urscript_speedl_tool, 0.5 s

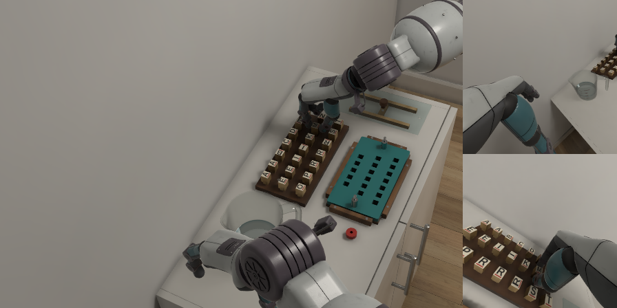R 102 1192 1118, -7 100 3, -88 -8 47, 4, tips 21 40 154, 24 75 156, 9 54 93. L -77 935 528, -1 100 -1, 76 0 -65, 119, tips 22 14 152, 30 -130 154, 6 -130 154. Camera 1242, -7 75 65, 100 9 0

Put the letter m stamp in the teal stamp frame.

speedl(in_tool([0.017, -0.073, -0.099, 0.00, 0.00, 0.03]), a=5) # right
rq_move(255) # right
set_thumb([0.002, 0.018, -0.005]) # right
set_index([0.002, -0.015, -0.005]) # right
set_middle([0.000, -0.001, -0.015]) # right
speedl(in_tool([0.000, 0.000, 0.000, 0.00, 0.00, 0.00]), a=5) # left
rq_move(0) # left
set_thumb([0.000, 0.000, 0.000]) # left
set_index([0.000, 0.000, 0.000]) # left
set_middle([0.000, 0.000, 0.000]) # left
